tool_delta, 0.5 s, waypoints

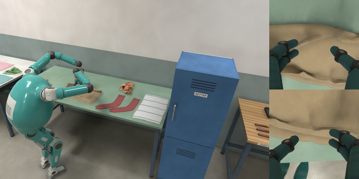R -550 1121 1858, 4 99 10, 95 -1 -32, 62, tips 0 -41 145, 12 39 146, -12 38 146. L -578 1126 2057, 3 100 9, 95 0 -31, 66, tips 0 43 146, 12 -40 147, -12 -41 147. Base. Camera 2030, 2 51 86, 100 -5 0

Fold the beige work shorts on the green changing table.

R503461542501489497504t500499500i500503500m500503500 L512536543501488497501i500500500m500500500 B500500500
